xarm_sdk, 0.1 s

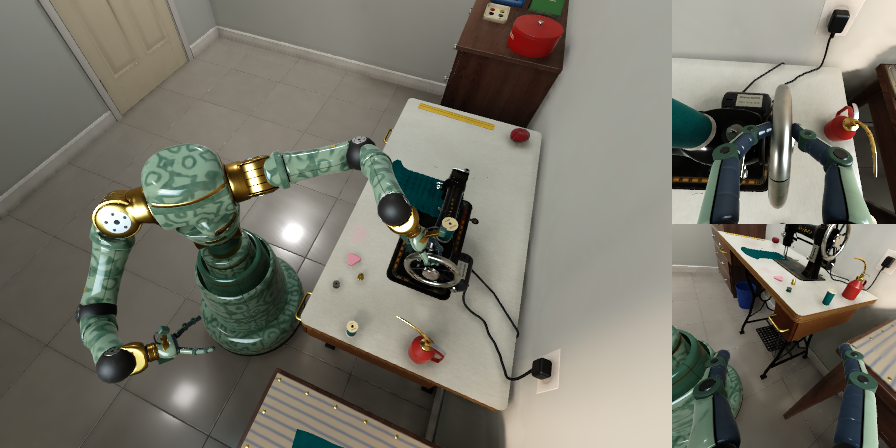R 372 -63 863, -13 92 -36, 93 24 27, 83, tips 0 -50 96, 0 49 97. L 441 481 980, 50 50 -70, 70 -71 0, 11, tips 0 9 96, 0 -13 96. Camera 680 128 1650, -51 22 -83, 37 93 2
right.set_servo_cartesian([372.0, -62.5, 863.0, 142.8, -63.1, 138.6])
right.set_gripper_position(850)
right.move_thumb(0.0, -49.5, 96.5)
right.move_index(0.0, 49.0, 96.9)
left.set_servo_cartesian([441.3, 480.8, 979.7, -179.8, -45.3, 44.6])
left.set_gripper_position(108)
left.move_thumb(0.0, 9.0, 96.0)
left.move_index(0.0, -12.5, 96.1)

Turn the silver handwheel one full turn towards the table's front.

right.set_servo_cartesian([371.8, -62.6, 863.1, 142.7, -63.1, 138.7])
left.set_servo_cartesian([427.2, 467.4, 978.6, -180.2, -46.7, 44.9])
left.set_gripper_position(0)
left.move_thumb(0.0, -15.3, 78.5)
left.move_index(0.0, 21.4, 69.6)
